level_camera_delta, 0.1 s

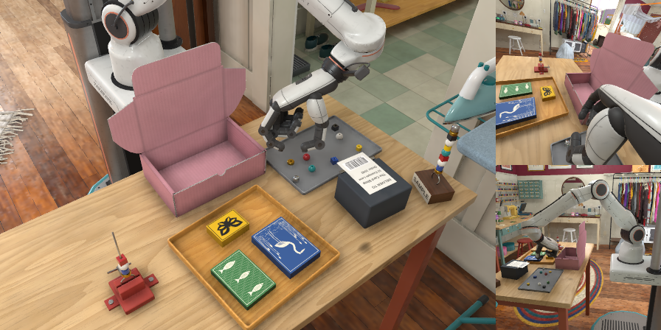R 101 693 784, -3 93 -37, -100 -1 7, 18, tips 24 39 155, 24 95 156, 9 62 105, -14 57 93, -30 56 85. Base. Camera 782, 0 68 73, 100 0 0

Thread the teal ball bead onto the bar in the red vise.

R535532523501499499501t500500500i500499500m500500500r500500500l500500499 B500500500
